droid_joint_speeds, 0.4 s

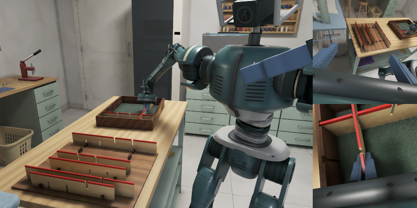R joints 77 132 -137 67 -15 70 -138, -43 -621 36, 51 34 -79, 54 -84 -1, 4. L joints 86 47 -42 75 -53 93 -43, 504 204 472, 6 -89 -45, -100 -7 0, 110. Torso joints 416. Base. Camera 837 311 523, -69 -65 -31, -69 72 0

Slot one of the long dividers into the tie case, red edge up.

[0.12, -0.04, -0.10, -0.09, -0.01, 0.01, -0.02, 1.00, 0.01, -0.01, 0.00, 0.01, -0.01, -0.01, 0.01, 0.00, -0.001, 0.000, 0.000, 0.000]
